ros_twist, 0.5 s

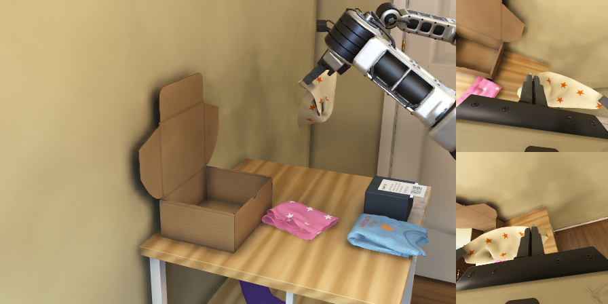R 615 -157 347, 64 35 -68, 30 -93 -20, 3. L 549 48 345, 72 9 -68, 31 -93 21, 2. Base. Camera -257 1237 652, 64 -69 -34, -74 -68 0

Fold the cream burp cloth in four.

right_twist: {linear: {x: -0.140, y: -0.045, z: -0.086}, angular: {x: 0.00, y: 0.00, z: 0.00}}
right_gripper: {position: 0.002}
left_twist: {linear: {x: -0.141, y: -0.045, z: -0.087}, angular: {x: 0.00, y: 0.00, z: 0.00}}
left_gripper: {position: 0.002}
cmd_vel: {linear: {x: 0.000, y: 0.000}, angular: {z: 0.000}}
